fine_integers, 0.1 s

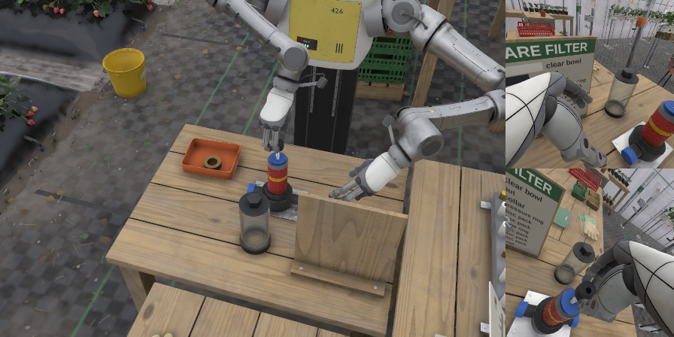R 550 -26 254, 0 0 -100, 97 -26 0, 25, tips 15 30 134, 25 71 135, 7 71 135, -11 47 60. L 603 170 202, -16 -62 -77, -97 26 0, 85, tips 10 0 134, 25 -101 136, 7 -101 135, -11 -44 71. Base. Camera 1483 216 1186, -65 -22 -73, -30 95 -2
55029,-2641,25353,-24906,-19111,-47,2503,1519,2989,13381,2540,7134,13520,685,7091,13494,-1092,4703,6005,60301,16999,20231,15439,-20044,5639,8478,1037,-40,13400,2537,-10144,13577,666,-10134,13527,-1095,-4374,7107,0,0,0

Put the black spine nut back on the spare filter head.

54923,-2663,24976,-24899,-19119,-47,968,1516,4572,12980,2490,6388,13315,671,6393,13223,-1090,4642,6044,60298,17045,20224,15441,-20042,5642,8497,1041,-25,13388,2531,-10159,13563,661,-10173,13514,-1097,-4373,7117,6,3,1
